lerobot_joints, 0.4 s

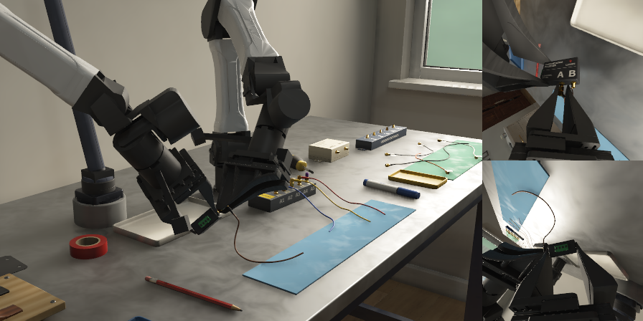R joints 49 -3 129 21 61 -97, 274 13 69, -6 68 -73, -44 -68 -59, 45. L joints 28 -9 134 25 62 49, 266 68 77, 16 -62 -77, -17 75 -64, 14. Camera 920 -605 417, -65 71 -27, 74 67 0
{"right_j1.pos": 48.7, "right_j2.pos": -2.7, "right_j3.pos": 129.1, "right_j4.pos": 21.0, "right_j5.pos": 60.7, "right_j6.pos": -97.4, "right_grip.pos": 59, "left_j1.pos": 27.7, "left_j2.pos": -9.0, "left_j3.pos": 134.4, "left_j4.pos": 25.1, "left_j5.pos": 61.6, "left_j6.pos": 48.7, "left_grip.pos": 19}

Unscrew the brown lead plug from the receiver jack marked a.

{"right_j1.pos": 48.7, "right_j2.pos": -2.7, "right_j3.pos": 129.1, "right_j4.pos": 21.0, "right_j5.pos": 60.7, "right_j6.pos": -97.4, "right_grip.pos": 46, "left_j1.pos": 20.4, "left_j2.pos": -6.8, "left_j3.pos": 144.5, "left_j4.pos": 0.0, "left_j5.pos": 36.0, "left_j6.pos": 17.1, "left_grip.pos": 19}
